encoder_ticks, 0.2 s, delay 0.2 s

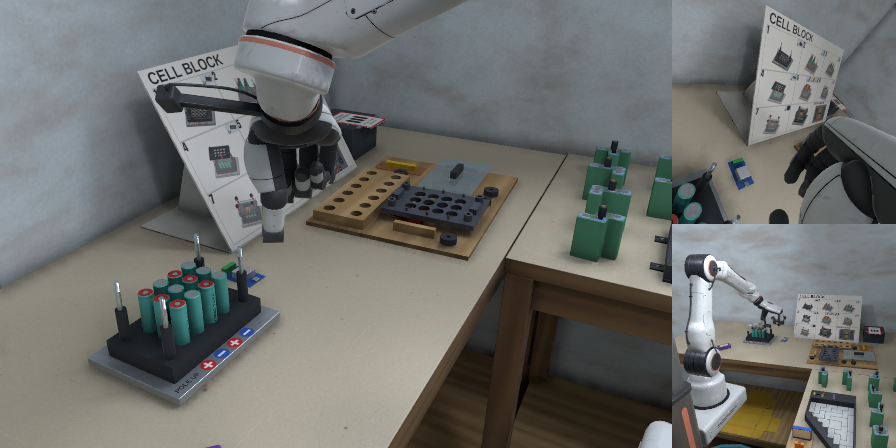R joints -6 8 110 -62 56 73, 640 -50 118, 6 -3 -100, 60 -80 6, 21, tips 24 37 154, 24 96 157, 9 61 105, -14 57 93, -30 56 84. Torso joints 395. Base. Camera 173 497 469, 51 -74 -44, -83 -56 0
1978,2141,3300,1342,2681,2883,21,24,37,154,24,96,157,9,61,105,-14,57,93,-30,56,84,395,0,0,2048

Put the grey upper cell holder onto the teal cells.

2087,2164,3299,1318,2702,2966,21,24,37,155,24,96,157,9,62,105,-14,57,93,-31,56,84,395,0,0,2048
